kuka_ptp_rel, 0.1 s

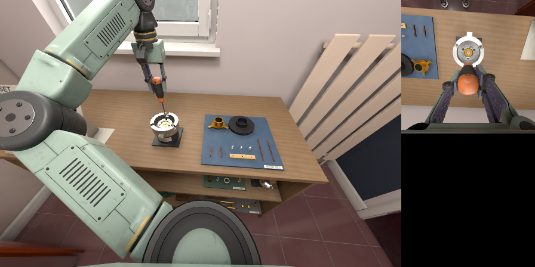R joints -64 111 68 83 70 114 154, 705 168 263, 0 1 -100, 1 100 1, 31. Torso joints 593. Base. Camera 235 1 521, 67 1 -74, 1 -100 0

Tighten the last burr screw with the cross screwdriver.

GRIP(21.5)
